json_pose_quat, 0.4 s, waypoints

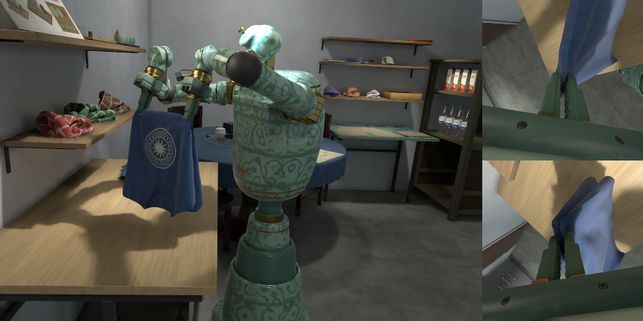R 495 -133 1212, 39 20 -90, -80 -40 -44, 7. L 394 71 1213, 39 19 -90, -80 -41 -43, 8. Base. Camera 815 1195 1397, -47 -84 -26, -88 47 5
{"right": {"position": [0.495, -0.133, 1.212], "rotation": [0.192, -0.829, 0.512, -0.116], "gripper": 0.007}, "left": {"position": [0.394, 0.071, 1.213], "rotation": [0.187, -0.831, 0.509, -0.120], "gripper": 0.008}, "base": [0.000, 0.000, 0.000]}

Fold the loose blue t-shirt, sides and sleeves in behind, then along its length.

{"right": {"position": [0.478, -0.133, 1.221], "rotation": [0.215, -0.773, 0.576, -0.155], "gripper": 0.006}, "left": {"position": [0.415, 0.085, 1.222], "rotation": [0.212, -0.775, 0.574, -0.157], "gripper": 0.005}}
